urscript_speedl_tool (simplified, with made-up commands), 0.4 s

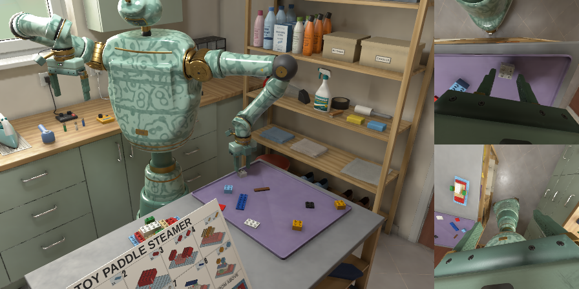R -487 393 1151, 0 100 0, -94 0 35, 110. L 100 789 1338, 0 100 -1, 88 0 47, 46. Base. Camera 838, 0 45 89, 100 1 0

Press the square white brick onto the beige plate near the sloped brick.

right: speedl(in_tool([0.000, 0.000, 0.000, 0.00, 0.00, 0.00]), a=5)
right: rq_move(0)
left: speedl(in_tool([0.000, -0.002, 0.010, 0.00, 0.00, 0.00]), a=5)
left: rq_move(149)
set_base([0.000, 0.000, 0.000])
